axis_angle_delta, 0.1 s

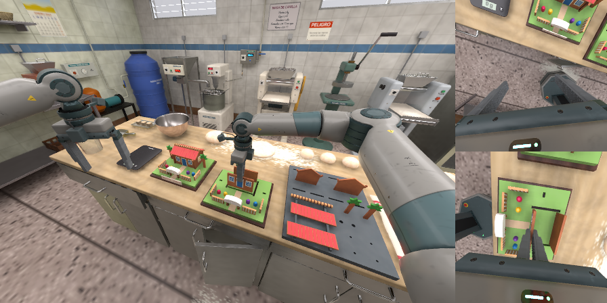R 621 -106 108, 0 0 -100, 89 -46 0, 6. L 575 366 252, 0 0 -100, 0 -100 0, 128. Base. Camera 145 -6 593, 81 -7 -58, -9 -100 0

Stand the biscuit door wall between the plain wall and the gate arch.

right position: 0.0 0.1 -0.5; rotation: 0.50 -0.83 0.24 0.1; gripper: 0.0
left position: 0.0 0.0 0.0; rotation: 0.56 -0.82 0.08 0.1
base: 0.0 0.0 0.0
